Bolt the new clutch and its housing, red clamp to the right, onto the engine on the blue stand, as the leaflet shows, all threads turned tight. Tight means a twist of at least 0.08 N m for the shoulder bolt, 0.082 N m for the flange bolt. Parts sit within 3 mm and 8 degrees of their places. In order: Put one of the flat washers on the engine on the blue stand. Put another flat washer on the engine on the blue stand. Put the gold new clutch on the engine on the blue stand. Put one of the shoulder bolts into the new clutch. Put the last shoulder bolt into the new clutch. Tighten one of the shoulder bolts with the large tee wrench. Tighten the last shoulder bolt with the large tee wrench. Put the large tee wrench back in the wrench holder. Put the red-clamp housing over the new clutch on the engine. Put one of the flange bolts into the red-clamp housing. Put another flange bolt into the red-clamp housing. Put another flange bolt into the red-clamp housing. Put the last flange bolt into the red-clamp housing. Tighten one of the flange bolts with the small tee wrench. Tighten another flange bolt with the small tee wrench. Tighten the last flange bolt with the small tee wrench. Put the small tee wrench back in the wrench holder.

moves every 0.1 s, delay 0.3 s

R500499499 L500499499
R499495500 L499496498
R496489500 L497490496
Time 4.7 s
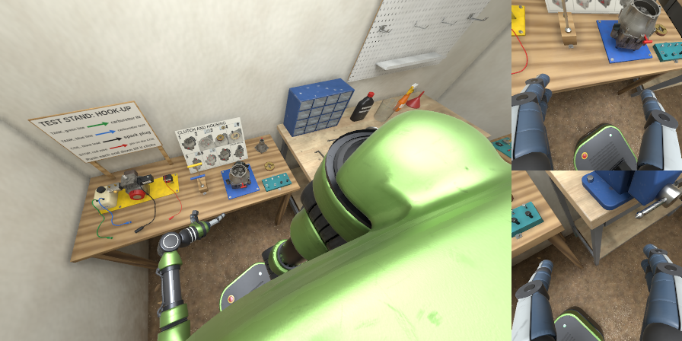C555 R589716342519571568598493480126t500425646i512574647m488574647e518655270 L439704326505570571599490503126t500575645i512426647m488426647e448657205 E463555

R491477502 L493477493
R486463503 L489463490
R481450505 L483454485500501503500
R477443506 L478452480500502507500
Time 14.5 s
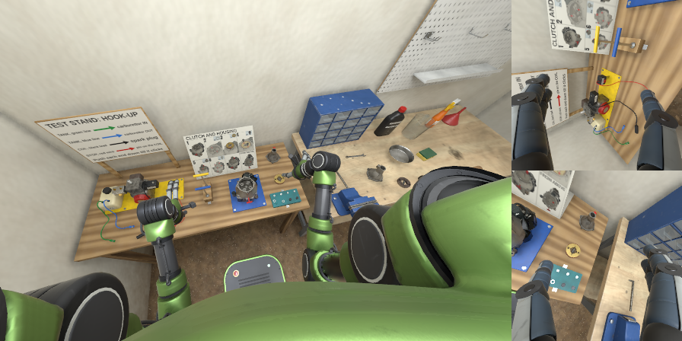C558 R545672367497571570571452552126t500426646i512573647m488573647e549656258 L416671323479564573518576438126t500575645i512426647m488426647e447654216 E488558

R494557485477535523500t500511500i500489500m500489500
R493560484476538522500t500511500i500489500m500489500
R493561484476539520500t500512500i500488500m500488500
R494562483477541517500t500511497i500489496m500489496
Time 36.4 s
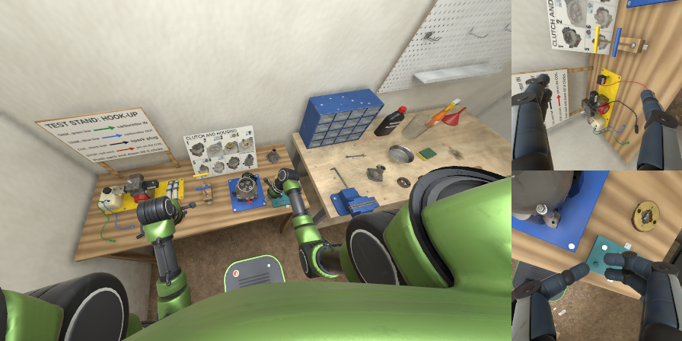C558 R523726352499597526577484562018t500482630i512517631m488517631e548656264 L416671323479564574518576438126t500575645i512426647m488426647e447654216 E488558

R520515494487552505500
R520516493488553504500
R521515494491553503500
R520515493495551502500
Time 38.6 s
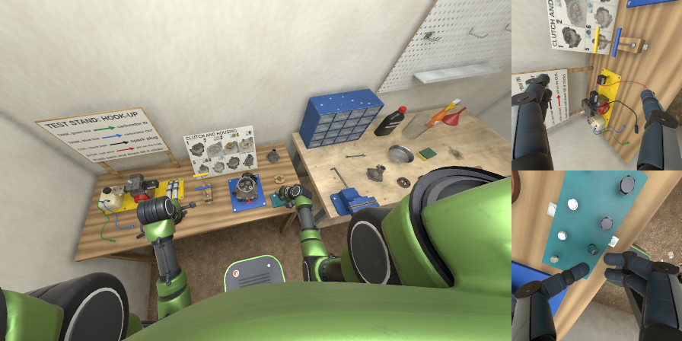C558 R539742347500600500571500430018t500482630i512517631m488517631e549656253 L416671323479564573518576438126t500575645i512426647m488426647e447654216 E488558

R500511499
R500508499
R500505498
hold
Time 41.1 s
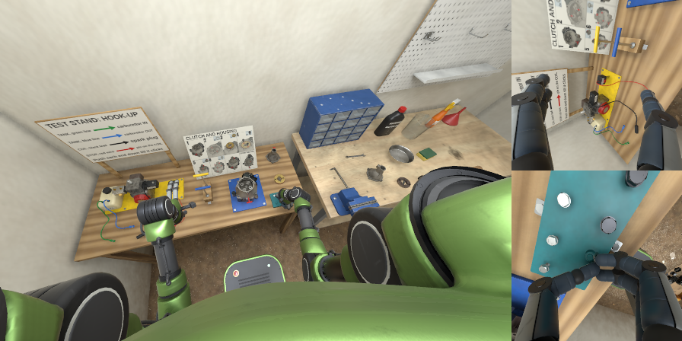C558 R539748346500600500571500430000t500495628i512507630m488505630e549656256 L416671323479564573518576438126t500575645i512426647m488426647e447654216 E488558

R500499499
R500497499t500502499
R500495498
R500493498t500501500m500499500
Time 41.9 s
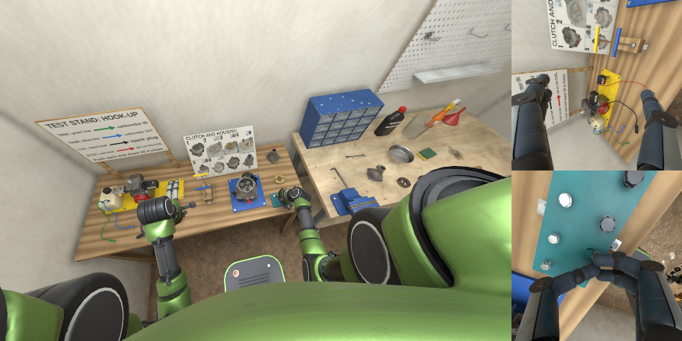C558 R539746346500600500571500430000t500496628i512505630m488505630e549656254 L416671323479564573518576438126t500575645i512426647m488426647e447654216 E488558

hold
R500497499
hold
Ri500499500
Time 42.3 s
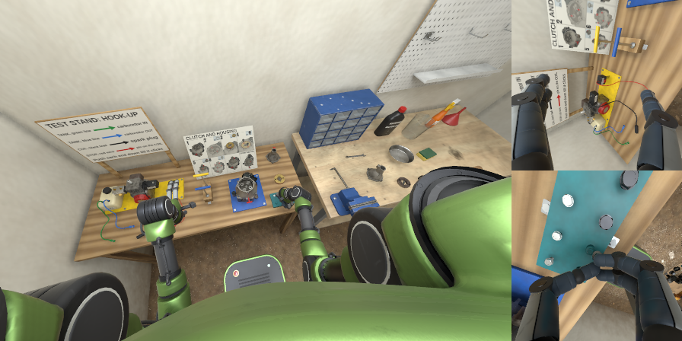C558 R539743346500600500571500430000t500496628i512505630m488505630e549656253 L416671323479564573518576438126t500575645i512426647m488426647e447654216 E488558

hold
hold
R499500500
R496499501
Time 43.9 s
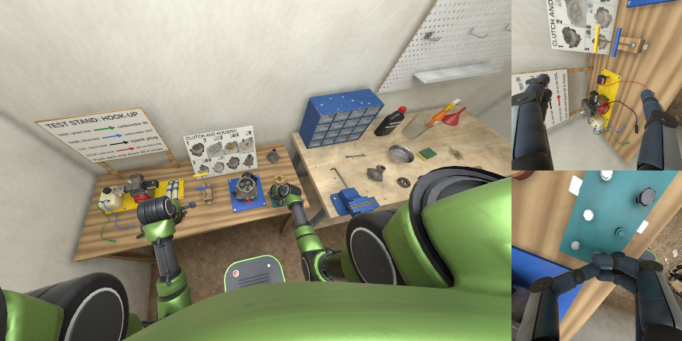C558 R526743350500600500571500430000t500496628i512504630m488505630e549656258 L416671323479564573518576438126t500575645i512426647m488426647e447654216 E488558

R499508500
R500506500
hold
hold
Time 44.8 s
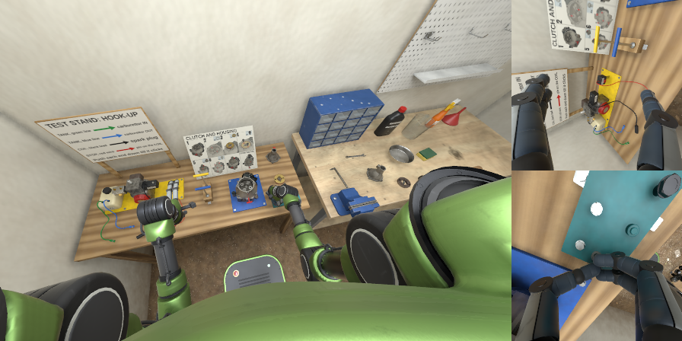C558 R525747351500600500571500430000t500496628i512504630m488505630e549656260 L416671323479564573518576438126t500575645i512426647m488426647e447654216 E488558

Rt500491501m500508501
hold
hold
Rt500499500
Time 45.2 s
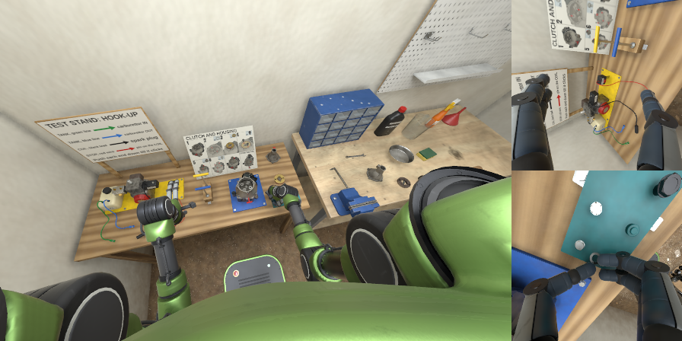C558 R525747351500600500571500430006t500488629i512511630m488511630e549656260 L416671323479564573518576438126t500575645i512426647m488426647e447654216 E488558

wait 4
R500497499
R500494499
R500488499
R500484499
R501484499
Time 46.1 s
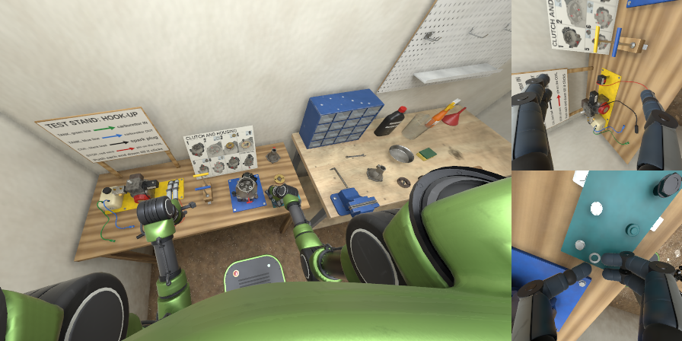C558 R525747351500600500571500430013t500485629i512514631m488514631e549656260 L416671323479564573518576438126t500575645i512426647m488426647e447654216 E488558

R500487499
hold
hold
hold
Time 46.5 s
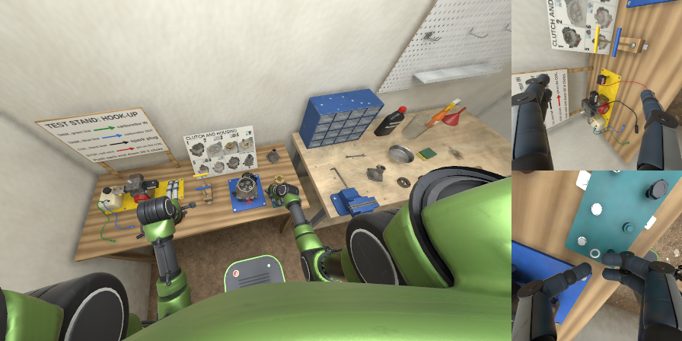C558 R525742351500600500571500430013t500485629i512514631m488514631e549656258 L416671323479564573518576438126t500575645i512426647m488426647e447654216 E488558

R501499499
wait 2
R500499499500494500500
R500499500500486500500
R500499500500473500500
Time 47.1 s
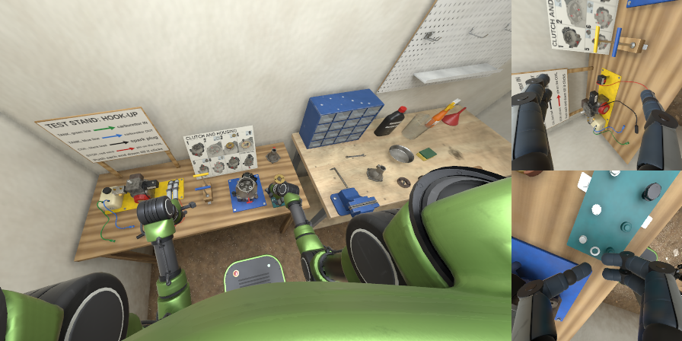C558 R525740351500600500571500430013t500485629i512514631m488514631e549656258 L416671323479564573518576438126t500575645i512426647m488426647e447654216 E488558

R500499500500461500500
R501499501500452500500
R500498501500447500500
R500498501500445500500
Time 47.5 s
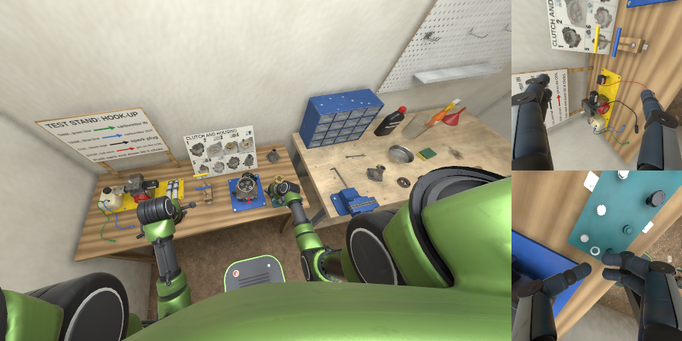C558 R525741351501600500584499445013t500485629i512514631m488514631e549656261 L416671323479564573518576438126t500575645i512426647m488426647e447654216 E488558

R500498501500444500500
R501498501499444500500
R500498500499444500500
R500498500499444499500
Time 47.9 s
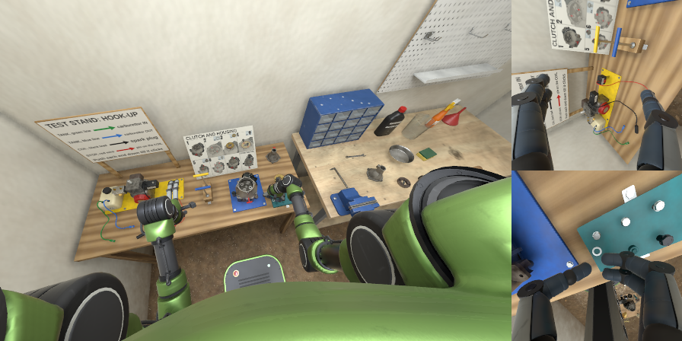C558 R525740351501600500600499495013t500485629i512514631m488514631e548655269 L416671323479564573518576438126t500575645i512426647m488426647e447654216 E488558

R500498500499444499500
R500498500500444499500
R500498500501445499500
R500498500504445499500
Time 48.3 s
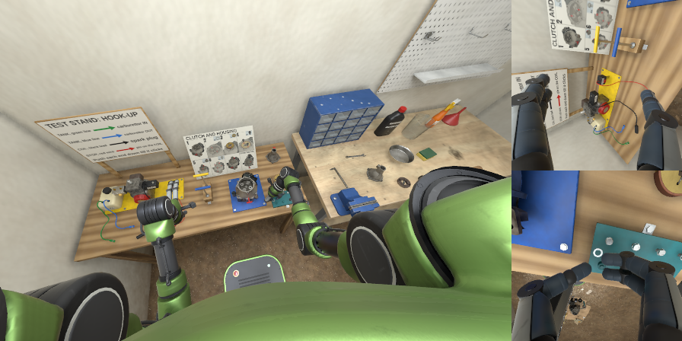C558 R525740351501600501577498564013t500485629i512514631m488514631e546652283 L416671323479564573518576438126t500575645i512426647m488426647e447654216 E488558

R501498500505445498500
R500498499506444497500
R500498499505444496500
R500499499502444496500
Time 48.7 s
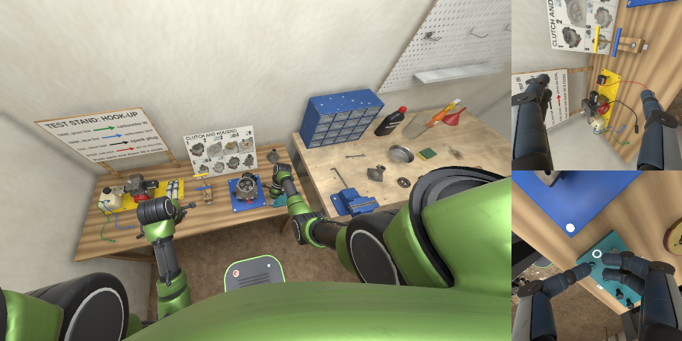C558 R525740352500600505522495598013t500485629i512514631m488514631e543651287 L416671323479564573518576438126t500575645i512426647m488426647e447654216 E488558

R500498500498445495500
R500498501495445494500
R500498501494445494500
R500499501494444495500
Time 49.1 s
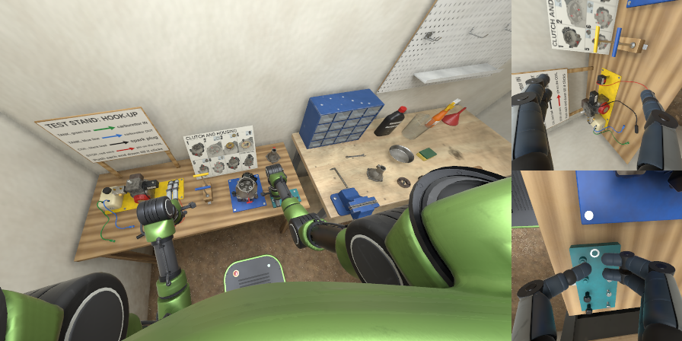C558 R525739352499599510465490593013t500485629i512514631m488514631e542652285 L416671323479564574518576438126t500575645i512426647m488426647e447654216 E488558

R501499500494444496500
R501498500496444497500
R501498500497446498500
R501499499499454498500
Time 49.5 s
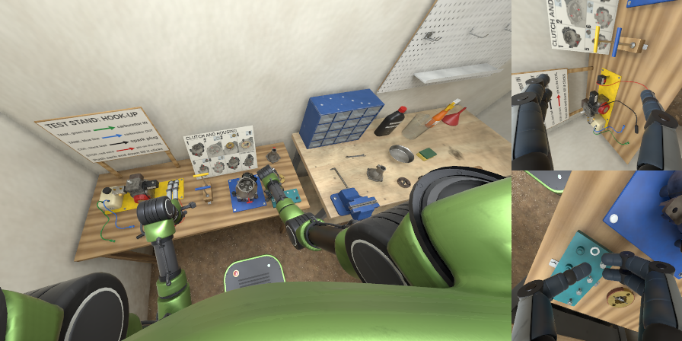C558 R525739353501600503411499546013t500485629i512514631m488514631e539652283 L416671323479564573518576438126t500575645i512426647m488426647e447654216 E488558

R501499499500464499500
R500499499500478499500
hold
hold
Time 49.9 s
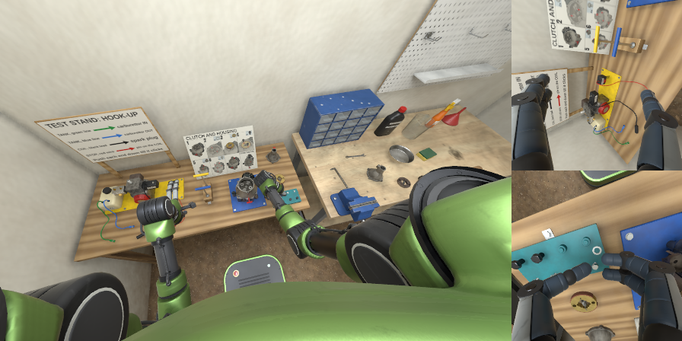C558 R526739353502600500401503487013t500485629i512514631m488514631e541654276 L416671323479564574518576438126t500575645i512426647m488426647e447654216 E488558

hold
hold
hold
R500505499
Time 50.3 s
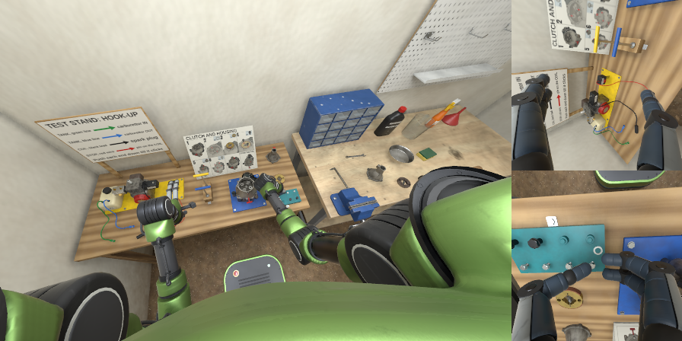C558 R526739353503600500404503473013t500485629i512514631m488514631e541654275 L416671323479564573518576438126t500575645i512426647m488426647e447654216 E488558

R500511499
R499519500
R499523501
R499522501
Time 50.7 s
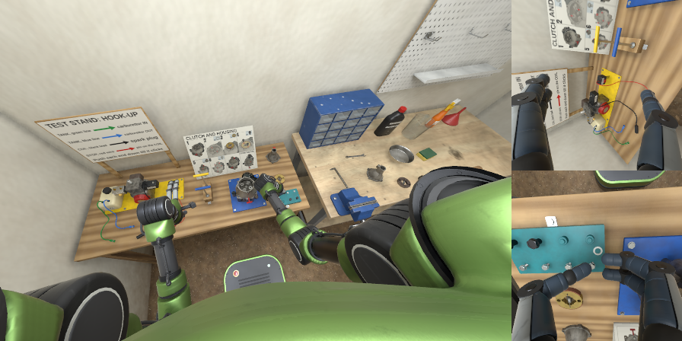C558 R526739353503600501404503474013t500485629i512514631m488514631e541654275 L416671323479564574518576438126t500575645i512426647m488426647e447654216 E488558

R499518500
R500512499
R500508499
hold
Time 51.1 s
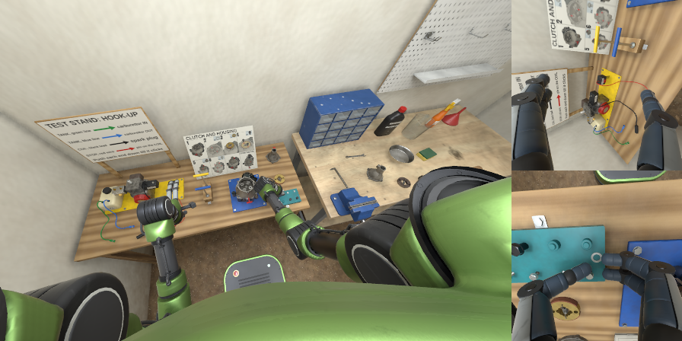C558 R525748353503600500404503474013t500485629i512514631m488514631e539653279 L416671323479564573518576438126t500575645i512426647m488426647e447654216 E488558

hold
hold
hold
Rt500503501i500496500m500496500
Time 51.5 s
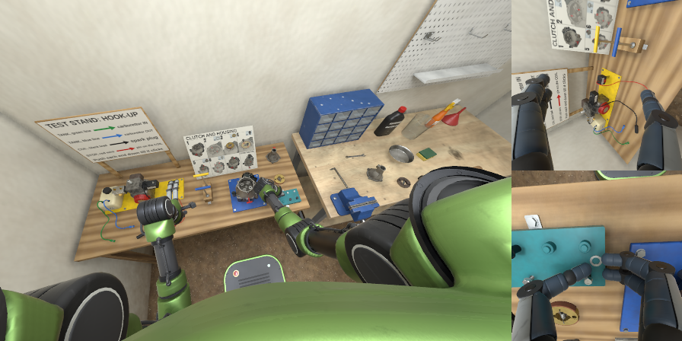C558 R525749354503600501404503474012t500485629i512514631m488514631e539653280 L416671323479564574518577438126t500575645i512426647m488426647e447654216 E488558

Rt500504501i500495500m500495500
hold
Rt500504501i500495500m500495500
Rt500499501i500500501m500495500
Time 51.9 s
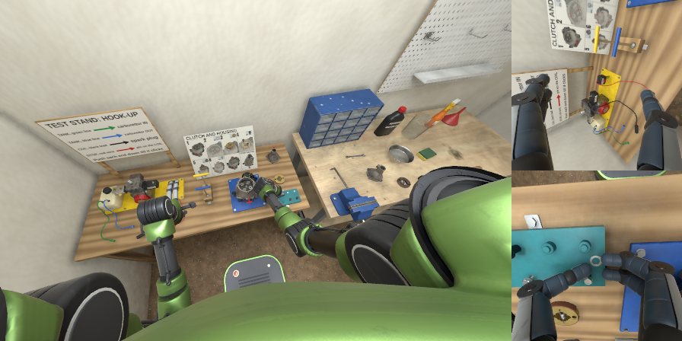C558 R525749354503600501404503474010t500486629i512513630m488513631e539653281 L416671323479564573518576438126t500575645i512426647m488426647e447654216 E488558

Ri500501500m500495500
Rt500501500i500499500m500500499
Ri500499500
Rm500502500
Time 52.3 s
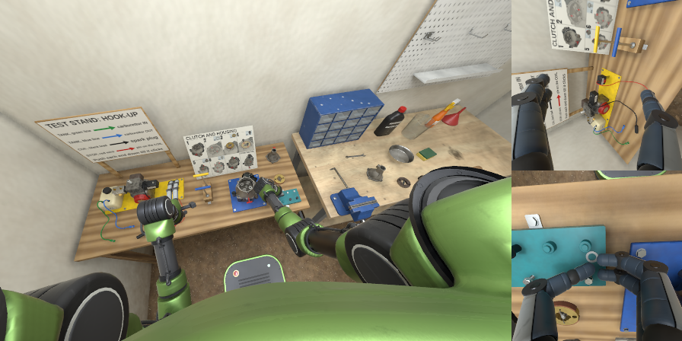C558 R525749354503600501404503474002t500489628i512509630m488506630e539653281 L416671323479564573518576438126t500575645i512426647m488426647e447654216 E488558

hold
hold
hold
R500501498
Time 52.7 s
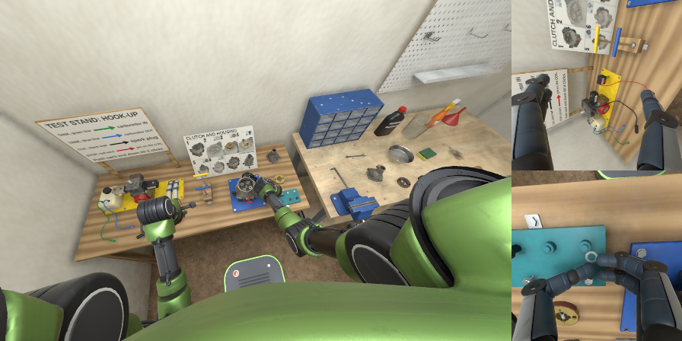C558 R525749354503600501404503474002t500489628i512508630m488507630e539653280 L416671323479564574518576438126t500575645i512426647m488426647e447654216 E488558

R500500498
R500497498
R500493498
R500488499i500499500
R500485499m500499500
R500484499t500502501i500497501m500497501
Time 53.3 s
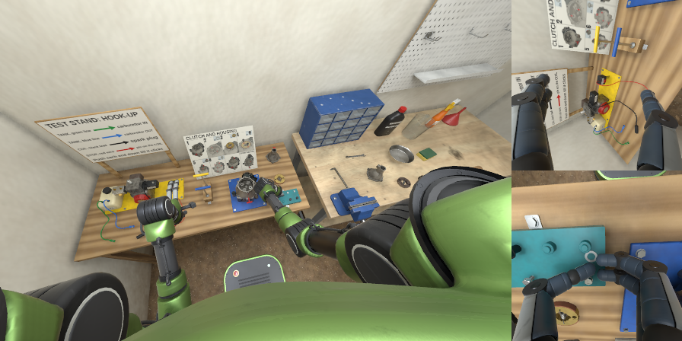C558 R525749354503600501404503474001t500490628i512508630m488507630e539653280 L416671323479564573518576438126t500575645i512426647m488426647e447654216 E488558

R500485499t500504501i500497501
R500490499i500497500
Rt500501499m500499499
Rt500501499i500498499m500498499
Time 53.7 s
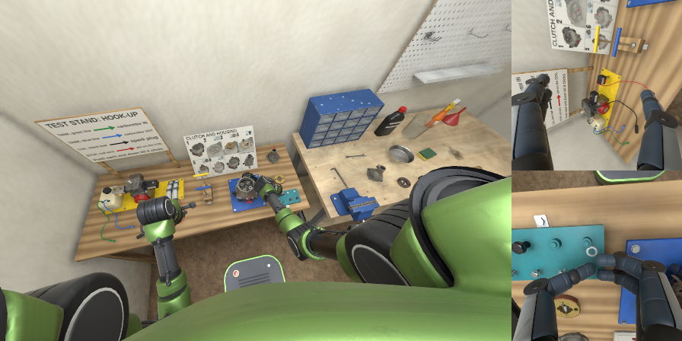C558 R525744354503600501404503474000t500491629i512506631m488506631e540653278 L416671323479564574518576438126t500575645i512426647m488426647e447654216 E488558

Rt500501499i500498499
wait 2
Rt500499500i500501500m500501500
Rt500496500i500505500m500505500
Rt500492500i500510500m500510500
Ri500510500m500510500
hold
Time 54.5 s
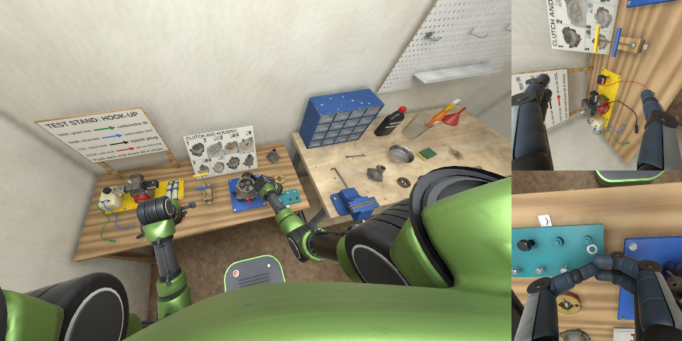C558 R525742354503600501404503474000t500493629i512504630m488504630e540654277 L416671323479564573518576438126t500575645i512426647m488426647e447654216 E488558

hold
Ri500501500
hold
hold
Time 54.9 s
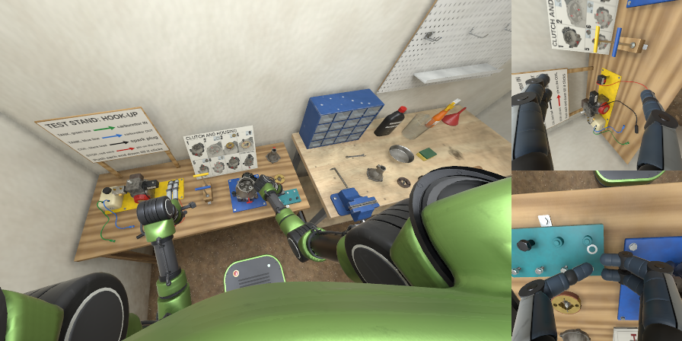C558 R525742354503600501404503474011t500486629i512513630m488513630e540654277 L416671323479564573518576438126t500575645i512426647m488426647e447654216 E488558

R503504496
R505509494500499500500
R506514493
R504515494
R502513497
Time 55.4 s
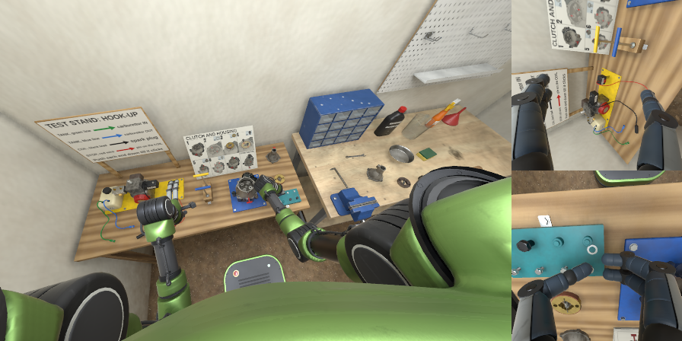C558 R525743353503600501404503474013t500485629i512515630m488515630e541654276 L416671323479564573518576438126t500575645i512426647m488426647e447654216 E488558

R501510498
hold
hold
hold
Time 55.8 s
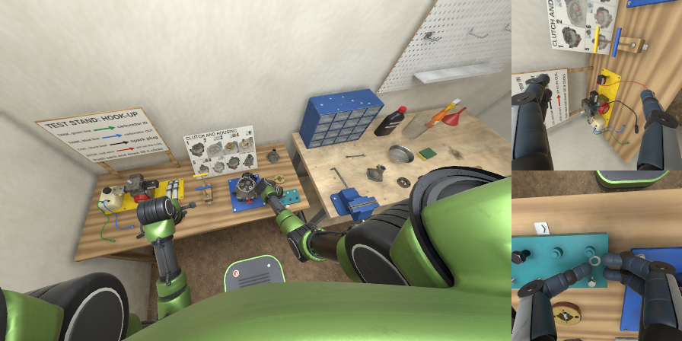C558 R526748352503600501404503473013t500485629i512515630m488515630e541654277 L416671323479564573518576438126t500575645i512426647m488426647e447654216 E488558

Rt500503501i500496500m500496500
Rt500504501i500495500m500495500
Ri500495500
Rt500499500i500495500m500495500
Ri500495500m500495500
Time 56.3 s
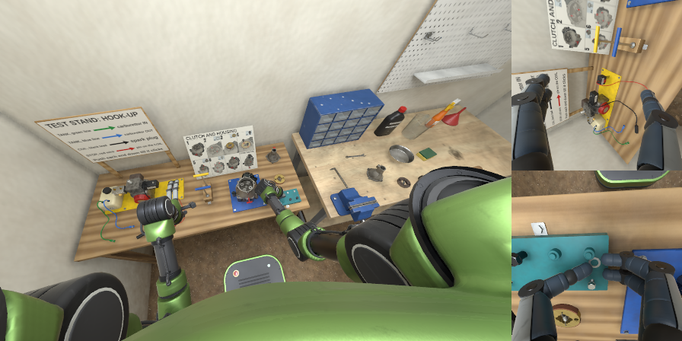C558 R527749352503600501404503473010t500486629i512513630m488513630e540653277 L416671323479564574518576438126t500575645i512426647m488426647e447654216 E488558

Rt500497500i500495500m500495500
Rt500501500i500500499m500500499
hold
Rt500503499i500501499
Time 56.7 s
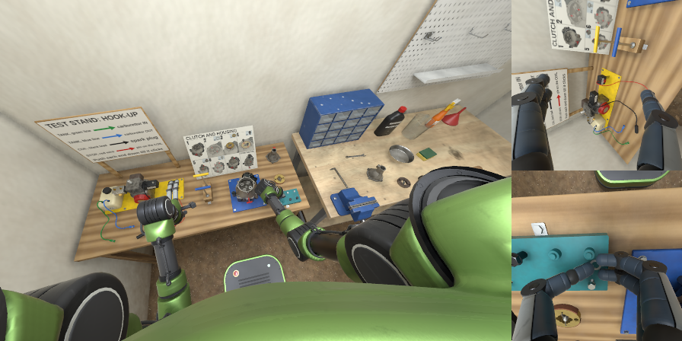C558 R527749352503600501404503473003t500487629i512507631m488508631e540653277 L416671323479564573518576438126t500575645i512426647m488426647e447654216 E488558

Rm500499500
Ri500499500m500499500
hold
hold
